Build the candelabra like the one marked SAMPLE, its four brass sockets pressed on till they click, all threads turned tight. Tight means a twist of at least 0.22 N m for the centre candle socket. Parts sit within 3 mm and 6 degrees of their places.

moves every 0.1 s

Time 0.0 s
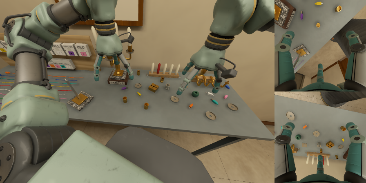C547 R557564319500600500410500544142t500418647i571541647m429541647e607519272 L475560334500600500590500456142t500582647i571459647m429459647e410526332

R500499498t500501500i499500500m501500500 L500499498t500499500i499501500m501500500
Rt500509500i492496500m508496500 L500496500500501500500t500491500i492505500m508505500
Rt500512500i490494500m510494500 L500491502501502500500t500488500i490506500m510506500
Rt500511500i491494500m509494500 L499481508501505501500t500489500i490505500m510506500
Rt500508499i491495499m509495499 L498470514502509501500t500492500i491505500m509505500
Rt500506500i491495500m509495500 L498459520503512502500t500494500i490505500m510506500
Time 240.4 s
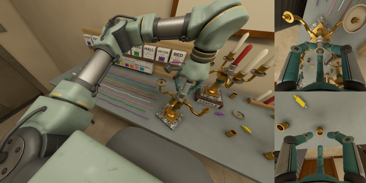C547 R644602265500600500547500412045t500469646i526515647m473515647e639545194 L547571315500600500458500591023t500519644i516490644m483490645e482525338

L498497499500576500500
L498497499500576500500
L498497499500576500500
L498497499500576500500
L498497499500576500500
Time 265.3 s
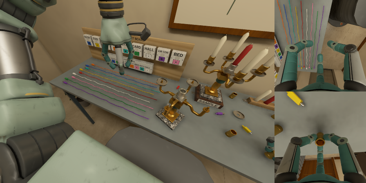C547 R642613266499600500547500412021t500481647i515509647m484509647e640548195 L484548325500600500523500403046t500531646i527485646m473484647e415505326

R465461517t500512494m514492492
R454457523t500514493i483490490m516491491
R447455527t500515493i482489489m518490490
R444455528t500515492i481488488m519490489
R443454528e497472544
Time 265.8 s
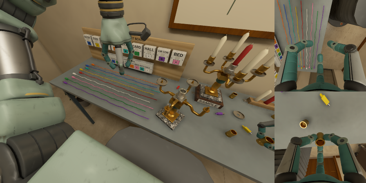C547 R625597276500600500547500412020t500482646i515509647m484509646e641542205 L484548325500600500523500403046t500531646i527484646m473484647e415505326

R442455528
R442454528
R442455529
R442455528
R443455529
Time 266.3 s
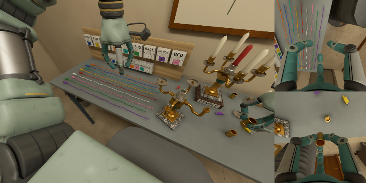C547 R602579287500600500547500412020t500482646i515509647m484509646e637530224 L484548325500600500523500403046t500531646i527484646m473484647e415505326

R443455528
R443454529
R442455528
R442455529
R442456528
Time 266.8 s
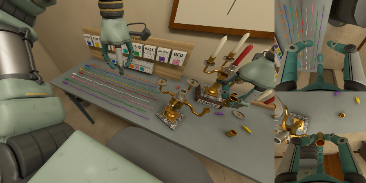C547 R580562299500600500547500412020t500482646i515509647m484509646e626517245 L484548325500600500523500403046t500531646i527484646m473484647e415505325

R441459529
R440466530
R438476532
R436487533
R435498534
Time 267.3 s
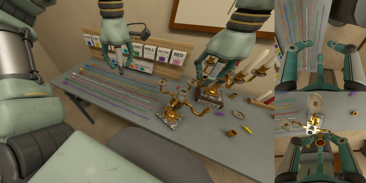C547 R556551312500600500547500412020t500482646i515509647m484509646e608507263 L484548325500600500523500403046t500531646i527484646m473484647e416505325

R435509535
R438517535
R441522534
R449521529
R461518522
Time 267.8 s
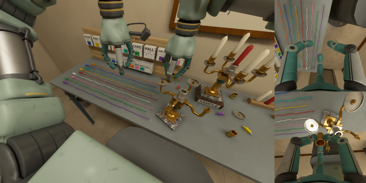C547 R532558326500600499547499412020t500482646i515509647m484509646e587510280 L484548325500600500523500403046t500531646i527484646m473484647e416505325

R474511514
hold
R495501501
hold
hold
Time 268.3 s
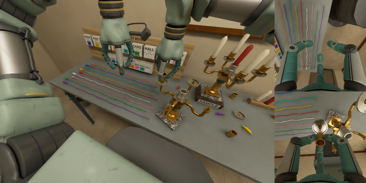C547 R527561329500600500547500412020t500482646i515509647m484509646e581512284 L484548325500600500523500403046t500531646i527485646m473484647e416505325

hold
hold
hold
R501499498
R503499497
Rt500514494i481487488m519490488
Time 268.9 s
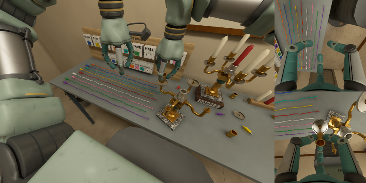C547 R528561329500600500547500412020t500482646i515509647m484509646e582512284 L484548325500600500523500403046t500531646i527485646m473484647e416505325

hold
hold
hold
R501499501
R503500504t500516493m517490490
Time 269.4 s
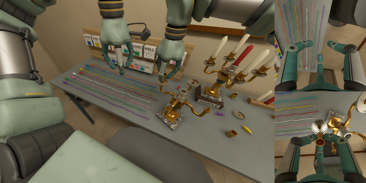C547 R528561329500600500547500412020t500481647i516508647m485509646e582512284 L484548325500600500523500403046t500531646i527484646m473484647e416505325

R505501508
R506503510
R505504509
R504505506
R502505503
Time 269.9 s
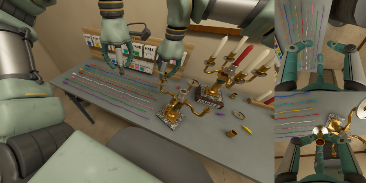C547 R530563332500600500547500412020t500481647i516508647m485509646e581513285 L484548325500600500523500403046t500531646i527485646m473484647e416505325

R501506501
R501507499
R501507498
R501507498
R501507498
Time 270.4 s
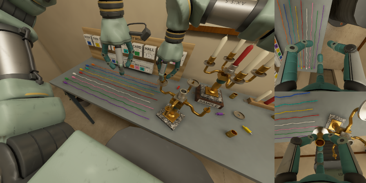C547 R530565333500600500547501412020t500481647i516508646m485509646e582514286 L484548325500600500523500403046t500531646i527484646m473484647e416505325

hold
Ri481490489
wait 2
R501504498
R501502498
R501499498
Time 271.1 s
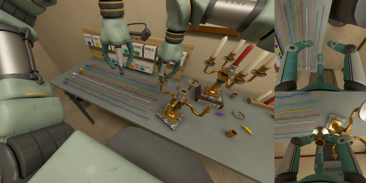C547 R530565333500600501547501412020t500481647i515508646m484509646e582514286 L484548325500600500523500403046t500531646i527485646m473484647e416505326

R500496498
R499492495500500500500
R497490492
R494489488
R493490485
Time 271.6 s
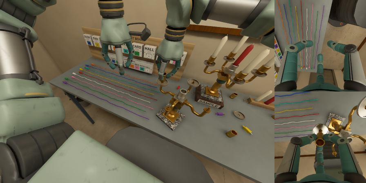C547 R528562331500600500547501412020t500481647i515508646m484509646e581513285 L484548325500600500523500403046t500531646i527484646m473484647e416505325

R493493486
R495496488499500500500
hold
hold
hold
R500498498t500517492i482489490
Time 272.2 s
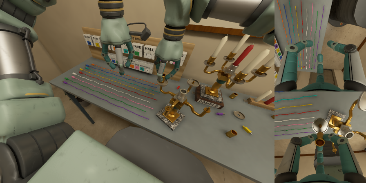C547 R527561328500600499547500412020t500481647i515508646m484509646e581512284 L484548325500600500523500403046t500531646i527485646m473484647e416505325

hold
hold
R502499501501500500500i481489489m517489491
R504500504
R507501508
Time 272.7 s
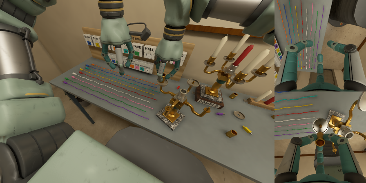C547 R527561328500600500547500412020t500482647i516509647m484509646e581512284 L484548325500600500523500403046t500531646i527484646m473484647e416505325

R509502510501500500500
R508503509
R507504507
R504505503501500499500
R502506500
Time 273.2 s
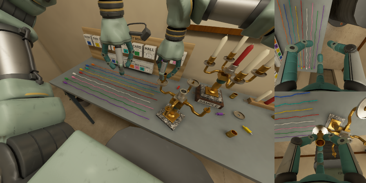C547 R530563332500600501547501412020t500482647i515509647m484509646e582513285 L484548325500600500523500403046t500531646i527485646m473484647e416505325

R501507499
R500508498
R501507499
R501507499
R501507499
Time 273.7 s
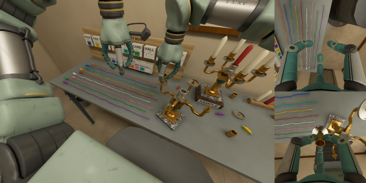C547 R530565333501600502547501412020t500482647i515509646m484509646e582514286 L484548325500600500523500403046t500531646i527484646m473484647e416505326

Ri483488490m518489489
hold
hold
R501504499
R501502498
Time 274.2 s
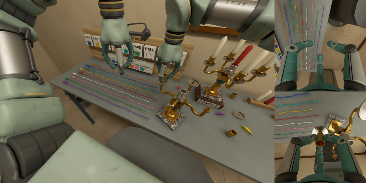C547 R530565333500600502547501412020t500482646i515509646m484509646e582514286 L484548325500600500523500403046t500531646i527484646m473484647e416505326

R501499498
R500496497500500500500e499502501
R498493495
R496490492
R494489488
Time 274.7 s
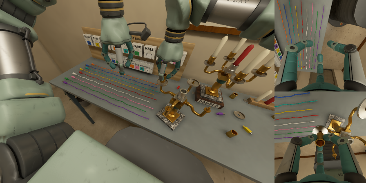C547 R529563332501600502547501412020t500482647i515509646m484509646e582513285 L484547325500600500523500403046t500531646i527484646m473484647e416505325

R493490485
R494493486
R495495489
R497497493m518490490
hold
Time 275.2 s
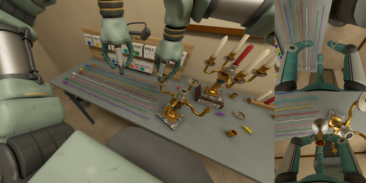C547 R527561328501600502547501412020t500482647i515509646m484509646e582512284 L484547325500600500523500403046t500531646i527485646m473484647e416505325

hold
hold
R502499501499500500500
R504500504
R507501509498500501500
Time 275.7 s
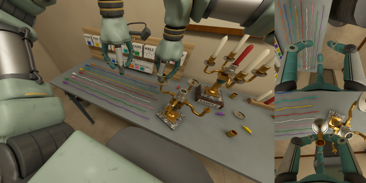C547 R527561328501600501547500412020t500482647i516509646m484509646e582512284 L484547325500600500523500403046t500531646i527484646m473484647e416505325

R509502513
R509503513
R508504510499500500500
R505505505
R503506501
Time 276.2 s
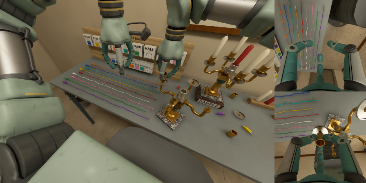C547 R530563333500600499547499412020t500482647i516509646m484509646e581513285 L484547325500600500523500403046t500531646i527484646m473484647e416505325

R501507499
R501508499
R501507499
R501507499
R501507499
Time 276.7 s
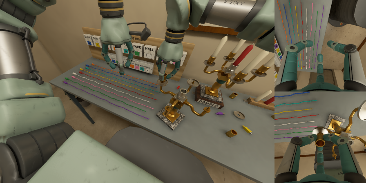C547 R530565333500600499547500412020t500482646i515509646m484509646e581514286 L484547325500600500523500403046t500531646i527485646m473484647e416505326

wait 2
R501505499
R501503498
R501499498
R500496498500500500500
R498493495
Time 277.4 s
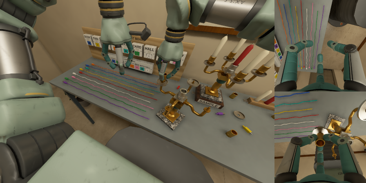C547 R530564333500600499547499412020t500482646i515509646m484509646e581514286 L484547325500600500523500403046t500531646i527485646m473484647e416505325

R496491492
R494490488
R493490485
R494493486
R495495488
